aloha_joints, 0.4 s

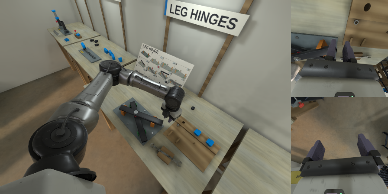R joints -32 95 46 141 103 -95 55, 300 -359 257, 0 0 -100, 0 -100 0, 94. L joints 66 67 -79 116 77 -84 65, 440 341 80, 0 0 -100, 28 -96 0, 23. Torso joints 261. Base. Head 68 49. Camera 189 72 647, 25 61 -75, 93 -37 0
[1.153, 1.162, -1.376, 2.022, 1.341, -1.471, 1.140, 0.24, -0.561, 1.658, 0.801, 2.460, 1.803, -1.663, 0.954, 1.00, 0.261, 0.000, 0.000, 0.000, 1.187, 0.855]

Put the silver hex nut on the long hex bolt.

[1.127, 0.999, -1.387, 1.861, 1.289, -1.454, 1.158, 0.24, -0.561, 1.657, 0.801, 2.461, 1.804, -1.662, 0.956, 1.00, 0.261, 0.000, 0.000, 0.000, 1.185, 0.855]
